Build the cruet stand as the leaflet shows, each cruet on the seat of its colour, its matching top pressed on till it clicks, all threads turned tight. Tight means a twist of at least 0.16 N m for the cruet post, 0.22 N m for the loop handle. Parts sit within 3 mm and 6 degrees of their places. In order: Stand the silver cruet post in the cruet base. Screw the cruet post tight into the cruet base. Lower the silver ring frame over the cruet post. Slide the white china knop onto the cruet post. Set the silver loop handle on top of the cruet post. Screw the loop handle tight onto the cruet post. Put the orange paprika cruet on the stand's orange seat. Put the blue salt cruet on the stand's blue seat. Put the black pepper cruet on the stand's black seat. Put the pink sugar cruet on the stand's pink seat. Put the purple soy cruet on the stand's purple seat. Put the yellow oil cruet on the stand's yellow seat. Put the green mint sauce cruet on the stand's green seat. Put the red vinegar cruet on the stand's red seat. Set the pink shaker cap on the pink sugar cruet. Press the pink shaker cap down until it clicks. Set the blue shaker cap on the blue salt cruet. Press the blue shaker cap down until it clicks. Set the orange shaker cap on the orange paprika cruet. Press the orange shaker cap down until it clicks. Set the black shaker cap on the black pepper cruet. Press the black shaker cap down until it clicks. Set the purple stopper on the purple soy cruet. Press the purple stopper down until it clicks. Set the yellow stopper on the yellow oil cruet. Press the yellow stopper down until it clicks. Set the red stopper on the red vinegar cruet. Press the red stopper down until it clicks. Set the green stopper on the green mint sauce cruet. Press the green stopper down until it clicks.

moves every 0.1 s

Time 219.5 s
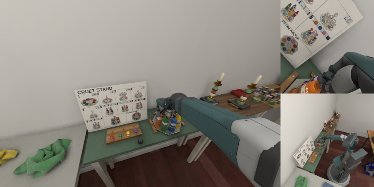C534 R533613360510598517471486595000t514543623i523550626m506551625e551542239

hold
hold
R497494497500499499500t501504499
R494488493501497498500t501497500i500504500m501503500
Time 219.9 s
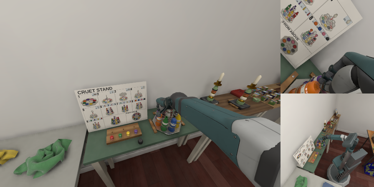C534 R532612359511598517470487594000t514543623i523550626m506551625e551542239

R488489487501493497500t501485501i501515501m501515501
R482494482501490496500t501477501i501522500m500518500
R476501477501488495500t500479501i500519500m500519500
R473507473502486494500i500512499m500512500
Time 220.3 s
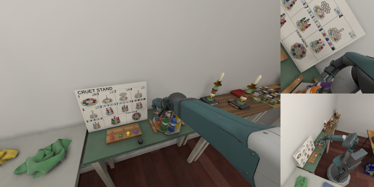C534 R527609354514597520459487590023t515527624i524566626m506565625e552542232

R472513472502485493500t500495500
R472517472502484493500
R473521472502484494500
R473523472503485494500
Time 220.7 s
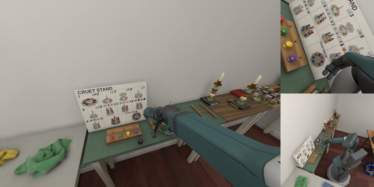C534 R515616341518594528436489576040t515519624i524574625m507574625e554542226

R473526473503485495500
R473529474502485495500
R476529476502486495500
R480529479502488496500
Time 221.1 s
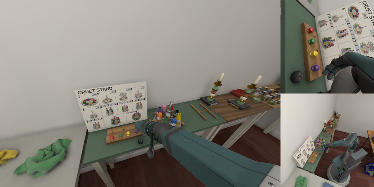C534 R505626332519592535422492562040t515519624i524574625m507574626e555543225

R486525486502492497500
R491520493501495499500
R495511497
R498503498
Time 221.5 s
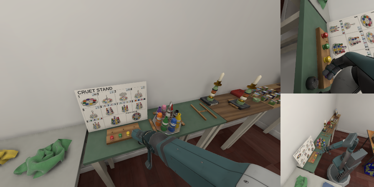C534 R501636327518590540416494553040t515519624i524574625m507574626e554542228

hold
hold
R500508500
R500515500
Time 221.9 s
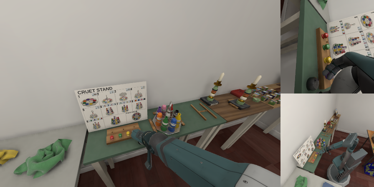C534 R500637327518590540416493553040t515519624i524574625m507574626e554542229

R500518501
R500516500
R500510500
hold
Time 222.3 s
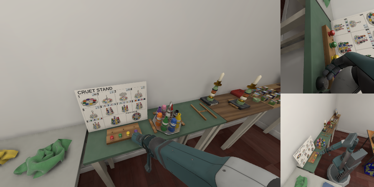C534 R500643327518590540416493553040t515519624i524574625m507574626e552542233

hold
hold
Rt500506500i500495500m500495500
hold
Rt500506500m500494500
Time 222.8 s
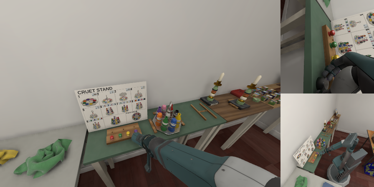C534 R500643327518590540416493553031t515524625i524570625m507570626e551542233

Rt500505500i500495500m500494500
Rt500504500m500494500
Rt500499500i500495500m500499500
Rt500504499i499500500m500498499
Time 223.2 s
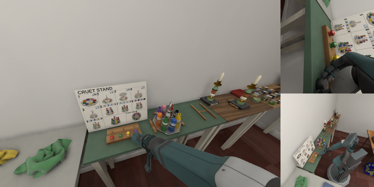C534 R500643327518590540416493553028t515524625i524566626m507567626e551542233

Rt501509498i499499499m500497498
Rt501513497i499497499m500495498
hold
R503500501500501500500i499495499m500494498
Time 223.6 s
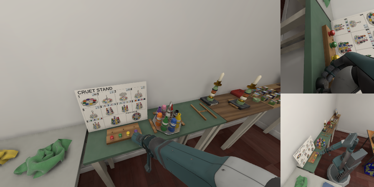C534 R500643327518590540416493553026t516527624i524568625m507567625e551542233

R510500504500503500500
R515500506500504500500
R518500506500505500500
R518500506500505500500
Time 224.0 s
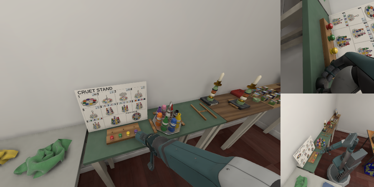C534 R507643329520590538419493559026t516527624i524567625m507567625e552542232

R517500506500505500500
R513500505
R507500503500502499500
hold
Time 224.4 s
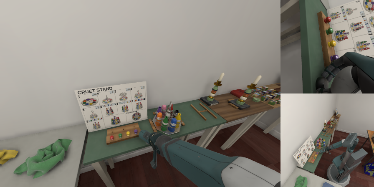C534 R511643330522590537422494562026t516527624i524567625m507567625e552542232

R501500501500500500500
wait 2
Rt500508498i500496499m500496499
Rt500503500i500499500m500498500
Rt500499500i500501500m500501500
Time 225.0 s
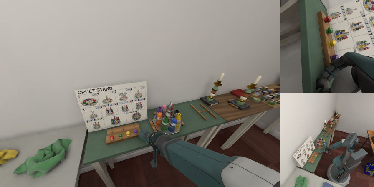C534 R511643330522590538422494562026t515526624i524567625m507567626e552542232

Rt500497500i500504500m500503500
Rt500495500i500505500m500505500
Rt500494500i500507500m500507500
Ri500504500
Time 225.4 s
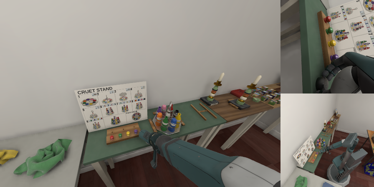C534 R511643330522590538422494562036t515521625i524573625m507572626e552542232

Rt500498500m500502500
R500499500499501501500
R500498500496505504500
R501497501494510507500
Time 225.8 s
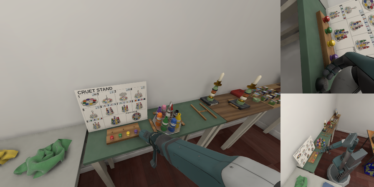C534 R511643330521591535424493564040t515519625i524575625m507574626e552542232

R502498502492513509500
R501498503490514509500
R501499503489514508500
R501500502489514507500
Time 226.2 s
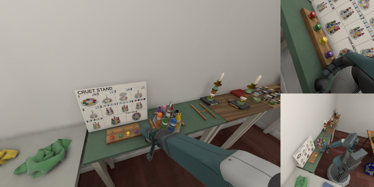C534 R511643331514597518439494579040t515519625i524575625m507574626e551542233

R502500502488515507500
R502500503488515506500
R502501503487515505500
R501502503488514505500
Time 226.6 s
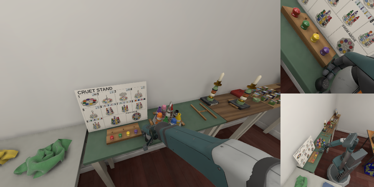C534 R511643331507600497458505591040t515519625i524575625m507574626e550542238

R501501502493509503500
R501501500497503501500
hold
R500500500500500500500
Rt500506500i500495500m500494500
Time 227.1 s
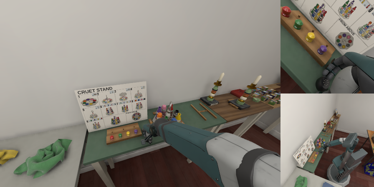C534 R511643331504599490466511593040t515519625i524575625m507574626e549542240

hold
Rt500506500i500495500m500494500
Rt500505500i500495500m500494500
Rt500502500i500495500m500494500
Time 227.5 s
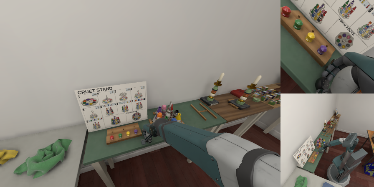C534 R511643331504599490466510593029t515525625i524569625m507568626e549542240

Rt500499500i500495500m500499499
Rt500505499i500499500m499497499
Rt501514497i499497499m499495498
Rt501519495i499495498m499492497
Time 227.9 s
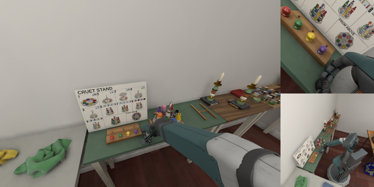C534 R511643331504599490465510593027t515525625i524567626m506566626e549542240

Rt501514496i499495498m500494497
R500498500i499494498m500492497
R502490500t500512497
R505481499500501500500
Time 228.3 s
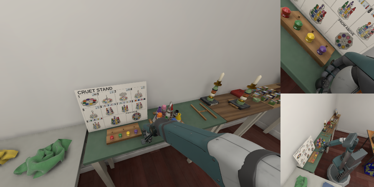C534 R511642331504599490466511593025t516526624i524567625m506566625e549542238

R514473496500503500500
R524468495500506500500
R533466495500508500500t500514497i499494499
R539467498500510500500t501516496i499493498
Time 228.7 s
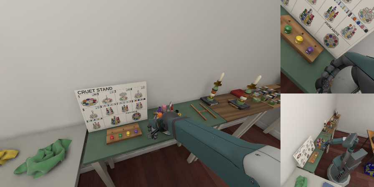C534 R520629329503599490473510596025t515526624i524567625m506566625e553542228

R543469503500512500500t501518495i499492498m500491497
R545471507500513500500m500490497
R545473513499512499500t501518495
R545476519499512499500
